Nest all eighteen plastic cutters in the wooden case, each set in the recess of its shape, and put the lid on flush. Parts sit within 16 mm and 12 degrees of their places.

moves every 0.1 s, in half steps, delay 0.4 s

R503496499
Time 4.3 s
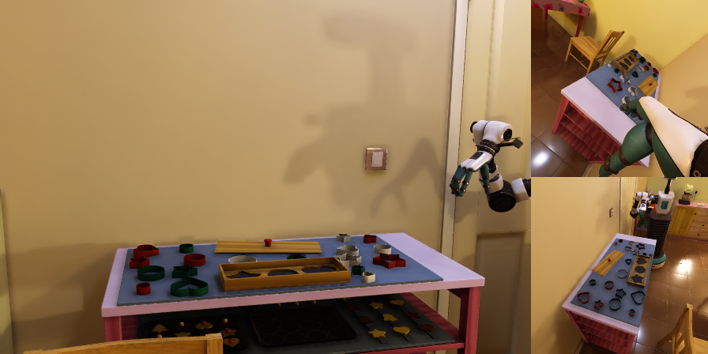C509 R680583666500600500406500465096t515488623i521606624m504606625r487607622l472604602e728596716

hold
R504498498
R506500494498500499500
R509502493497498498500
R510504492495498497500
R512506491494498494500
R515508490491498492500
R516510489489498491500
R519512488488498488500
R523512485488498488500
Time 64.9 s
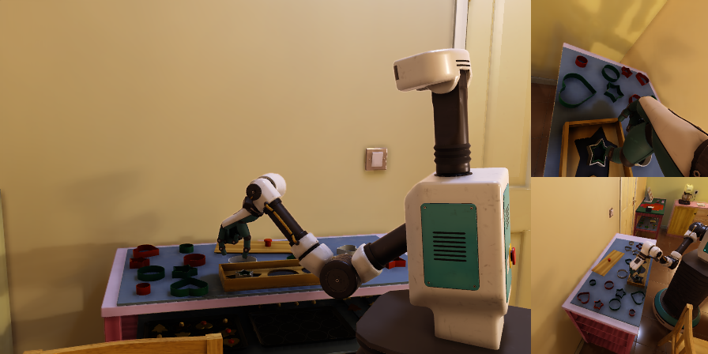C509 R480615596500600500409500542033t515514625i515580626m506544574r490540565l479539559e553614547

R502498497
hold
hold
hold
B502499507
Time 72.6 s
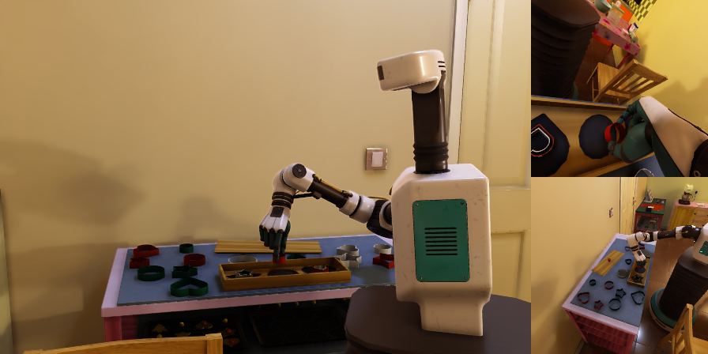C509 R516619600500600500467500406020t515523625i515571626m506544567r490541560l479541554e596593613

R501496498
hold
R501498498
hold
R499502497
R500506496
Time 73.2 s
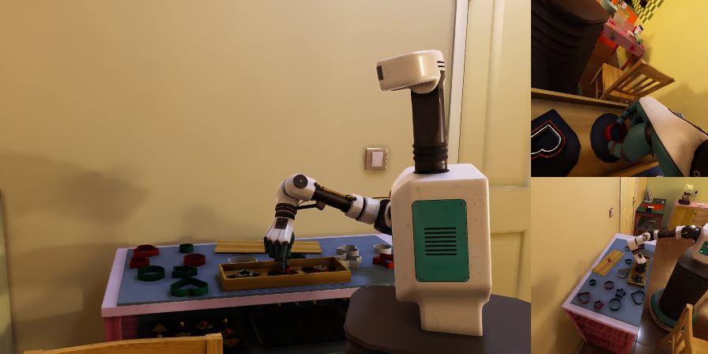C509 R518626599500600500469500405020t515523625i515571626m506544567r490541560l479541554e599593613

R502510497
R501510498
hold
hold
hold
Rt501504499i500496499
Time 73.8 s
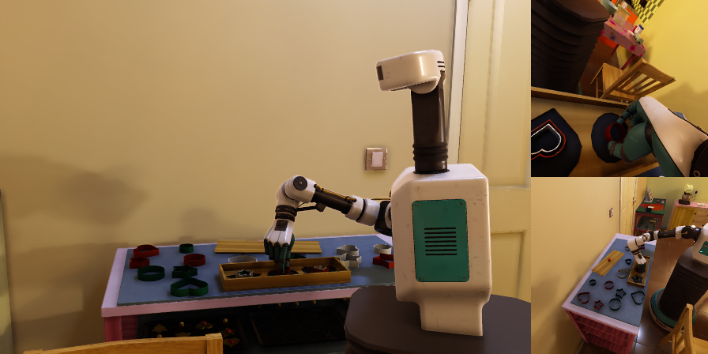C509 R518627599500600500469500405020t515523625i515571626m506544567r490541560l479541554e600594613

R502494497t500501500i500499500
R502492497t500498500i500502500
R501488498t500496500i500504500
R501472498t500493500i500506500m500500501r500500501l500500501
R498452499500502500500t500487500i500512500m500500504r500500502l500499502
R491436504500508500500t500490500i500509500m500500505r500500503l500499504
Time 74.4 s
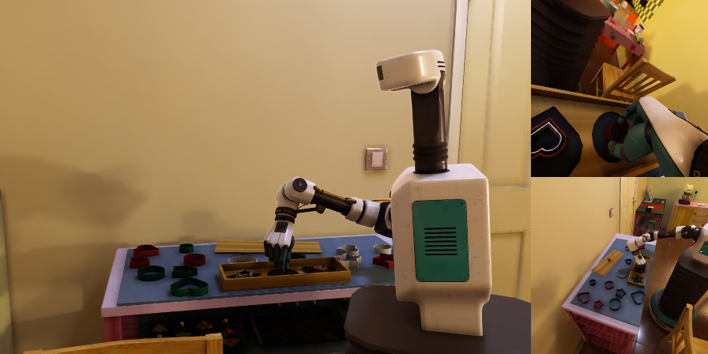C509 R518628599500600500469500405020t515523624i515572626m506544567r490541560l479541554e599595612

R476436514500518500500m500500505r500500503l500499504
R451452532500534500500l501499503
R430472544500546500500m500500502r500500502l500500502
R426488547500548500500l500500501
R441496537500538500500r500500502l500500501
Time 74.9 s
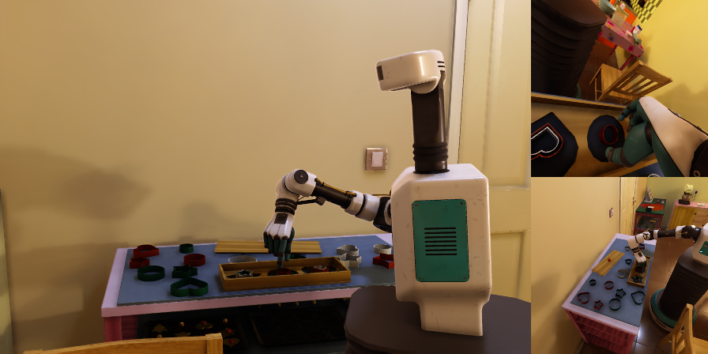C509 R518620599500600500467500406038t515511625i515583626m506543571r490541562l478540556e599591614

R467498520500522500500r500499501
Rr500499501
R501496498503502499500
hold
hold
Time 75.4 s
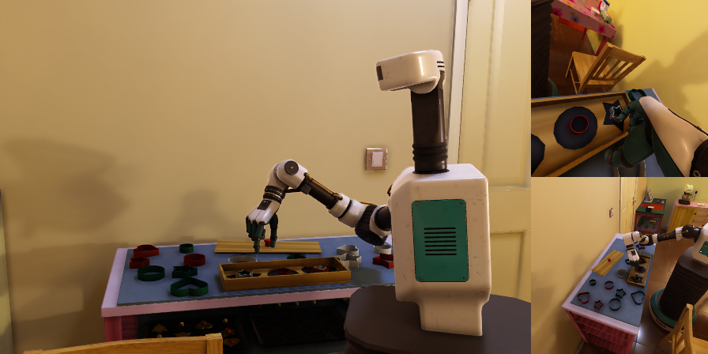C509 R503614609500600499439499421040t515509625i515584626m506543574r490541565l478539559e585599610

hold
B503498500
R501496498 B512490500
B523480499
B532473499
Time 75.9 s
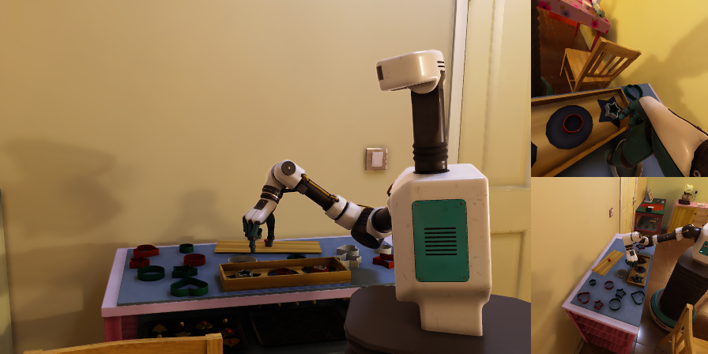C509 R502614610501600500435500424040t515509625i515584626m506543574r490540566l478539560e583600609

B536470499
B533473500
B525479500
B512490500
hold
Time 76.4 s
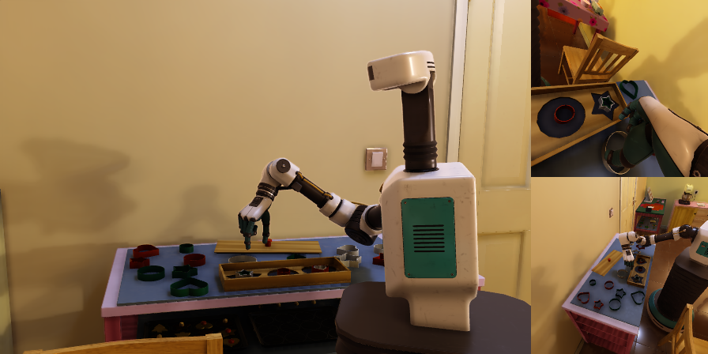C509 R496614619500600500435500424040t515509625i515584626m506543574r490540566l478539560e577600618

hold
hold
hold
hold
hold
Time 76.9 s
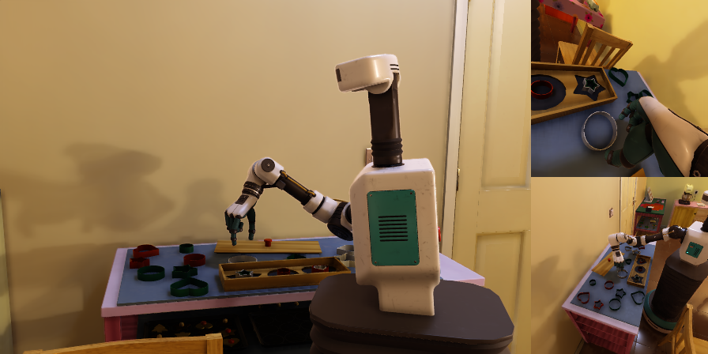C509 R487614631501600500435500424040t515509625i515584626m506543574r490540566l478539560e570599630

hold
hold
hold
hold
R482498510500512500500
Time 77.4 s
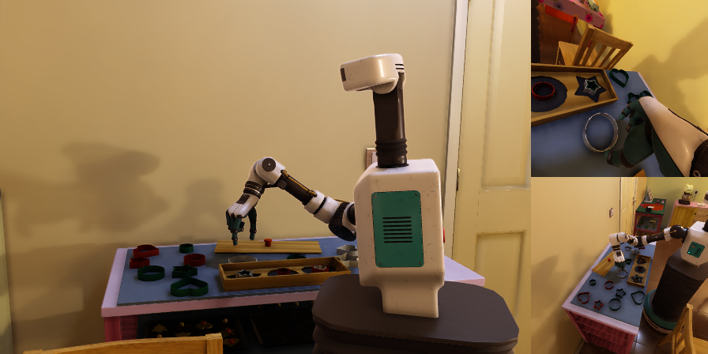C509 R488614630501600500435500424040t515509625i515584626m506543574r490540566l478539560e569600629

R460498525500526500500
R436498541500542500500
R421496551502552501500
R413496558502558501500
R407496559502562501500
